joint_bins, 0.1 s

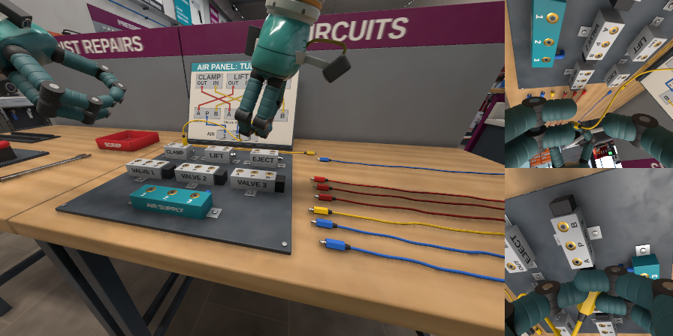R joints 100 47 -78 105 -95 70 105, 480 -11 991, 25 21 -95, -90 41 -14, 0, tips 0 -9 130, 12 -2 126, -12 12 132. L joints 65 89 -54 112 -56 45 25, 474 207 1034, 29 -69 -66, 95 10 30, 20, tips 0 19 129, 12 -17 130, -12 -18 131. Torso joints 476. Base. Head 0 26. Camera 200 0 1060, 90 0 -43, 0 -100 0

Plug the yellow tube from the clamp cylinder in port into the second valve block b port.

128 128 128 128 128 128 128 0 128 128 128 128 128 128 128 128 128 128 128 128 128 128 128 128 41 128 128 128 128 128 128 128 128 128 128 128 127 133 128 128
